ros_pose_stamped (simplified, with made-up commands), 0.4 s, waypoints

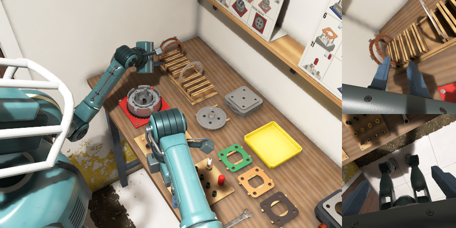R 349 -49 288, 0 0 -100, 0 -100 0, 110. L 511 565 134, 68 46 -57, -22 -62 -75, 30. Base. Camera 214 -482 1047, 21 63 -75, 95 -32 0
right_pose: {position: {x: 0.3492, y: -0.0487, z: 0.2881}, orientation: {x: 1.000, y: 0.000, z: 0.000, w: 0.000}}
right_gripper: {position: 0.1100}
left_pose: {position: {x: 0.5114, y: 0.5647, z: 0.1344}, orientation: {x: -0.850, y: 0.251, z: -0.296, w: 0.356}}
left_gripper: {position: 0.0301}
base: {forward: 0.0000, left: 0.0000, turn_left: 0.000}

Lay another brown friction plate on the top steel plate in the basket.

right_pose: {position: {x: 0.3492, y: -0.0484, z: 0.2883}, orientation: {x: 1.000, y: 0.000, z: 0.000, w: 0.000}}
left_pose: {position: {x: 0.5685, y: 0.5965, z: 0.1396}, orientation: {x: -0.767, y: 0.396, z: -0.161, w: 0.478}}
base: {forward: -0.0001, left: 0.0000, turn_left: 0.000}
